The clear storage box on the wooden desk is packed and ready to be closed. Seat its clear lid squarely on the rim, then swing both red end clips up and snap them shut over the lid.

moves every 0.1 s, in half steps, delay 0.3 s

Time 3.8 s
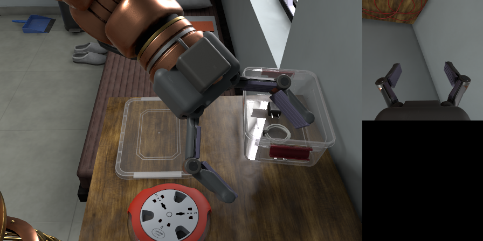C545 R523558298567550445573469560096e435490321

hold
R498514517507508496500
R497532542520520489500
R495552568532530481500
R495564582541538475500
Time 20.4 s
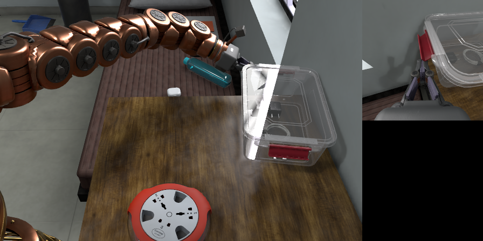C545 R560641446588541477476497403000e463597421

R500468494502502499500
R499464490
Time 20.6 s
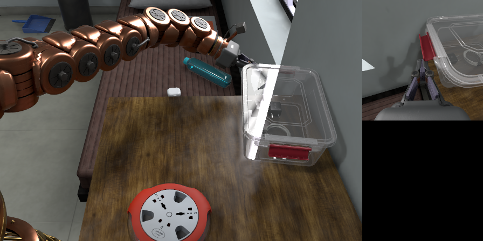C545 R560639447588541477476498403000e463599421

R497470488502500499500
R497472488
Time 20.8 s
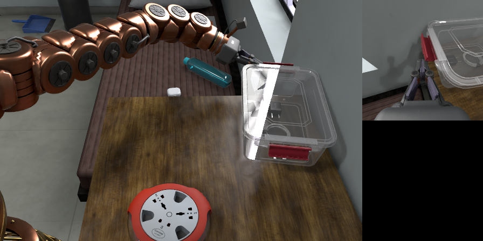C545 R560636448588541478476498403000e463596422

R497484490
hold
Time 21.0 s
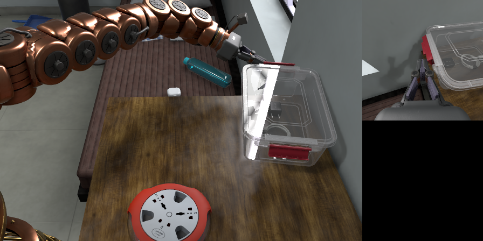C545 R560632447588541477475499403000e463590422

hold
hold
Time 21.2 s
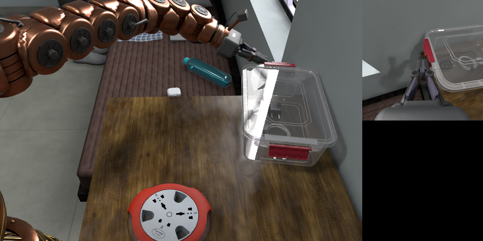C545 R560629445589540478476500403000e463584421

R492472510501498502500
R487448514503496503500
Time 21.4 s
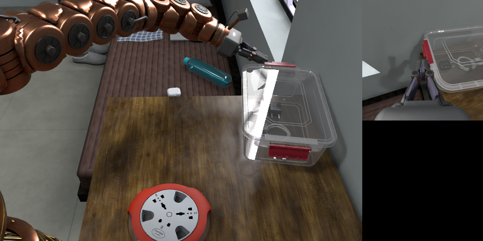C545 R560628445589541478476500403000e463582421

R495448491503494505500
R510470460504492507500
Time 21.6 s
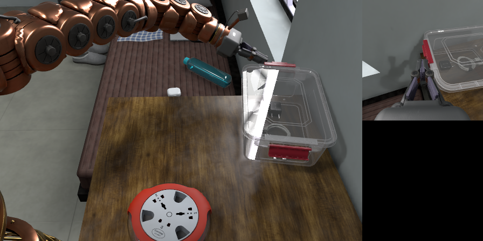C545 R560628445589541478476500403000e463582421

R516476444506490509500
R522482428506490509500
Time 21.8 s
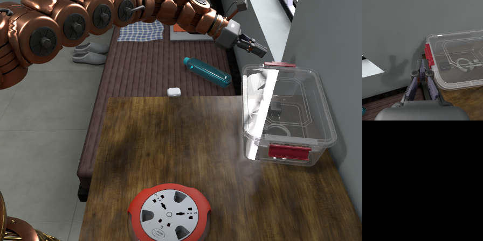C545 R558622447589542480478501402000e462576421

R535490408505490509500
R540494394505488511500
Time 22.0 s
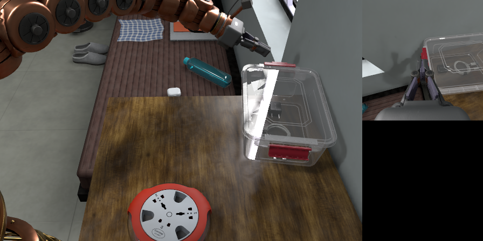C545 R560619442588544484481502402000e463568418

R535494391507488511500
R520494389507488511500
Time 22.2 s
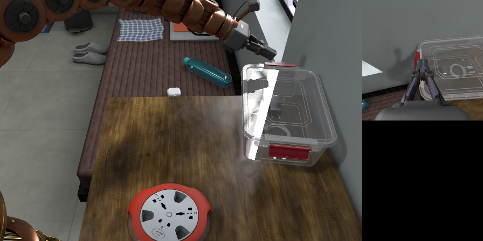C545 R563617433588547488485503401000e466559411

R505498387506488509500
R486500386506486509500
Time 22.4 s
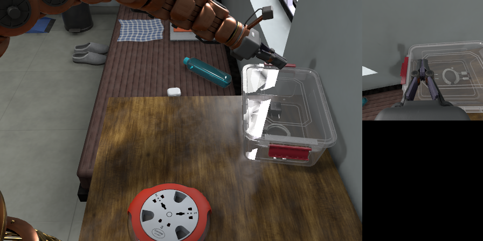C545 R567617422586550493489505401000e471552401

R469502390506486507500
R449504396506488507500
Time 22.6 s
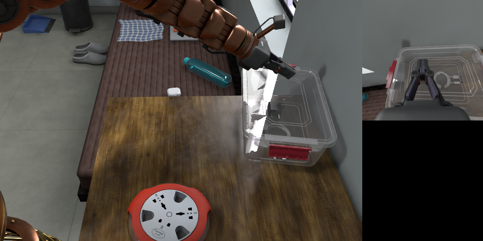C545 R569616410585553498493507400000e475546389

R436508401503490505500e492466378
R428506409503490505500e488474377
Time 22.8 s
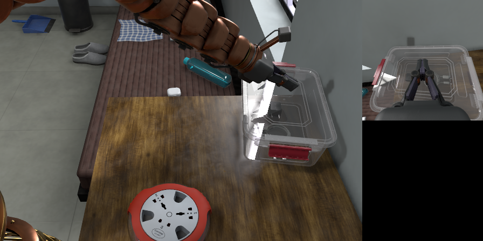C545 R566616398584555504498509400000e478540377

R424508417505490503500e483484374
R424510417505490503500
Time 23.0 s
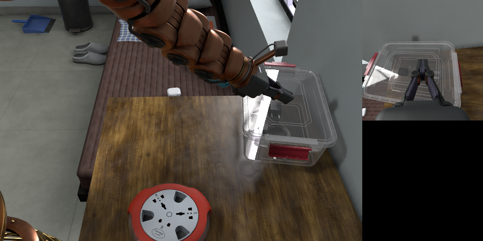C545 R560617388582556509503511401000e478535364

R426520418503490503500
R440542423502490501500e491544366
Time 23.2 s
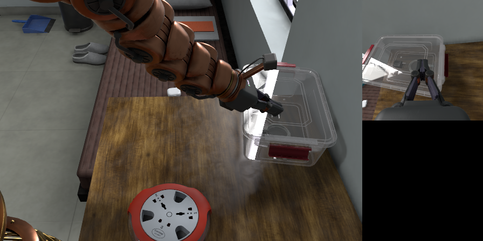C545 R552617378581557513507513401000e476533350

R455568433502492501500e502576377
R473572445502496501500e510580413
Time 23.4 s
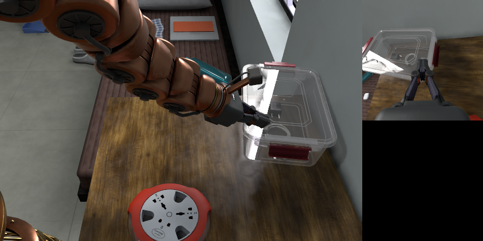C545 R543619370580557518511515402000e474532336

R483564461501496502500
R494540477
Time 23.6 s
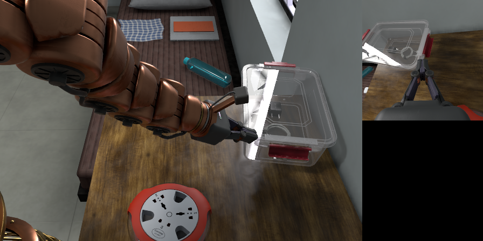C545 R536624363579557522515517403000e473536322

hold
R501504498
